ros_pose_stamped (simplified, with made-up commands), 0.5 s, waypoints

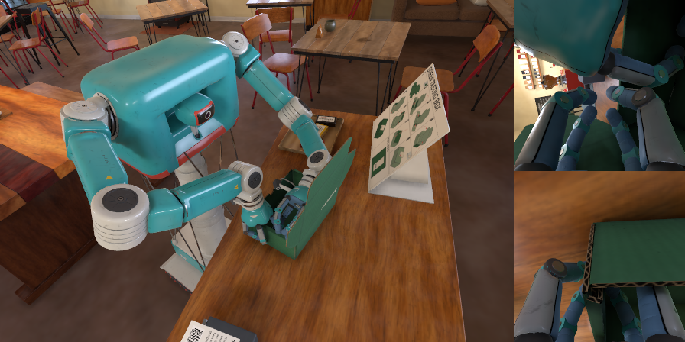R 443 -117 26, 21 -1 -98, 73 67 15, 16, tips 0 -15 121, 15 0 120, 0 15 121, -14 0 120. L 508 -114 100, 0 -95 -33, -70 23 -67, 19, tips 0 19 124, 13 0 123, 0 -13 123, -20 0 125. Base. Camera 768 -484 719, -49 56 -67, 79 60 -8
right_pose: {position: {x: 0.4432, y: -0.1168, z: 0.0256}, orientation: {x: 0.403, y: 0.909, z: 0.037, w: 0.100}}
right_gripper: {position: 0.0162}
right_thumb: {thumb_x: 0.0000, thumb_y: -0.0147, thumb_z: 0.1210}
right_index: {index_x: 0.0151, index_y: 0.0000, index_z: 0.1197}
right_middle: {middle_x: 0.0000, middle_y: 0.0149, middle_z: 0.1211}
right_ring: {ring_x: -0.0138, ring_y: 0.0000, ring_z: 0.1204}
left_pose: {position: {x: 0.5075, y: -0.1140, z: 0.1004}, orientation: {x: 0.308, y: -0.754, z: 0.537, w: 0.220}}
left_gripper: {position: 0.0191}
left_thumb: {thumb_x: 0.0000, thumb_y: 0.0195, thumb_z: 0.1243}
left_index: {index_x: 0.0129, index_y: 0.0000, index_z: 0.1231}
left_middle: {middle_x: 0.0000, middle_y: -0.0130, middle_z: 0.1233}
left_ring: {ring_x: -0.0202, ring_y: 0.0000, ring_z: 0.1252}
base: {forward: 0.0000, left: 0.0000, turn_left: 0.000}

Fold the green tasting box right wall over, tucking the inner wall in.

right_pose: {position: {x: 0.4449, y: -0.1184, z: 0.0223}, orientation: {x: 0.405, y: 0.908, z: 0.035, w: 0.098}}
right_gripper: {position: 0.0001}
right_thumb: {thumb_x: 0.0000, thumb_y: -0.0137, thumb_z: 0.1202}
right_index: {index_x: 0.0142, index_y: 0.0010, index_z: 0.1196}
right_middle: {middle_x: 0.0000, middle_y: 0.0088, middle_z: 0.1186}
right_ring: {ring_x: -0.0121, ring_y: 0.0020, ring_z: 0.1195}
left_pose: {position: {x: 0.5085, y: -0.1228, z: 0.0958}, orientation: {x: 0.312, y: -0.761, z: 0.525, w: 0.221}}
left_gripper: {position: 0.0000}
left_thumb: {thumb_x: 0.0000, thumb_y: 0.0082, thumb_z: 0.1193}
left_index: {index_x: 0.0036, index_y: 0.0000, index_z: 0.1179}
left_middle: {middle_x: 0.0000, middle_y: -0.0032, middle_z: 0.1181}
left_ring: {ring_x: -0.0050, ring_y: 0.0000, ring_z: 0.1177}
